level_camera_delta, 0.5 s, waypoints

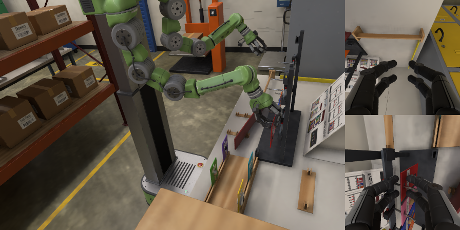R 326 702 857, 43 88 -22, -78 48 39, 15, tips 19 -15 147, 18 16 147, -18 15 146, -18 -15 146. L 463 634 1481, 57 77 -30, 46 0 89, 24, tips 19 20 147, 18 -20 147, -18 -20 147, -18 20 147. Base. Camera 863, -10 56 82, 99 17 0

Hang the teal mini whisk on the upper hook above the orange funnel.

R476478512500500500505t500497500i500501500m500503500r500497500 L500500500500500500501t500500500i500501500m500500500r500500500 B500500500
